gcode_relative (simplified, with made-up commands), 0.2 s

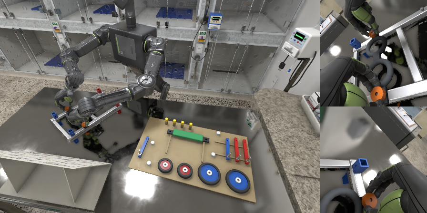R 574 -92 43, 4 -4 -100, 67 -74 5, 19, tips 15 29 124, 24 63 125, 6 64 125, -10 43 55, -22 42 50. L 601 95 43, 0 -5 -100, -13 99 -5, 20, tips 15 -28 124, 23 -63 125, 6 -62 125, -10 -42 56, -22 -42 51. Base. Camera 870 755 725, -61 -39 -69, -54 84 1

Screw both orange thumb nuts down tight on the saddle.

T1 G91 G1 X0.0 Y0.0 Z0.0 A0.2 B0.2 C12.6 S21.4
T1 M100 (thumb) -2.2 -11.8 2.6
T1 M100 (index) 1.2 8.4 1.8
T1 M100 (middle) 0.0 7.1 2.0
T2 G91 G1 X1.0 Y0.4 Z0.4 A0.4 B0.1 C12.1 S21.5
T2 M100 (thumb) -0.2 12.8 3.1
T2 M100 (index) 0.6 -7.0 1.5
T2 M100 (middle) 0.1 -6.6 1.7
T2 M100 (ring) 0.0 0.9 0.0
